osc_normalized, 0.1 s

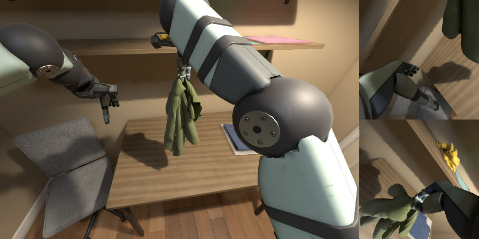R 593 -52 1342, 0 0 -100, 100 -1 0, 0, tips 13 29 105, 18 43 106, 4 40 106, -10 38 103. L 530 191 1255, 0 0 -100, -100 0 0, 81, tips 13 10 103, 18 -89 104, 3 -89 105, -11 -90 102. Base. Head -5 38. Camera 141 -6 1514, 78 -7 -62, -8 -100 0

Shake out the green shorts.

[0.000, 0.000, 0.000, 0.000, 0.000, 0.000, 1.00, 0.000, 0.000, 0.000, 0.000, 0.000, 0.000, 0.000, 0.000, 0.000, 0.000, 0.000, 0.000, -0.020, -0.008, -0.024, 0.024, -0.030, -0.028, -1.00, 0.000, 0.000, 0.000, 0.000, 0.000, 0.000, 0.000, 0.000, 0.000, 0.000, 0.000, 0.000, 0.000, 0.000, 0.000, 0.000, 0.000]
